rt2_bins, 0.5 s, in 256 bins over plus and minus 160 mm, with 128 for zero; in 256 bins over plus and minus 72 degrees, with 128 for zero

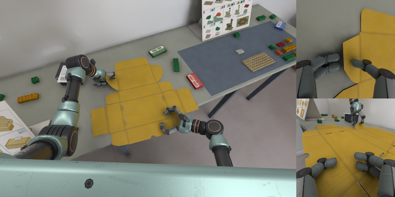R 394 -58 13, 34 88 -33, 94 -31 14, 38, tips 0 -28 129, 12 26 129, -12 30 128. L 614 246 13, 32 -28 -90, 19 -92 35, 26, tips 0 22 129, 12 -21 130, -12 -21 131. Base. Head 2 60. Camera 116 3 683, 50 2 -87, 3 -100 0

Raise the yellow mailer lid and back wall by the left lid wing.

0 128 128 128 128 128 128 167 128 125 129 128 130 128 128 129 129 126 127 129 128 128 128 202 128 128 128 128 128 128 128 128 128 128 128 128 128 128
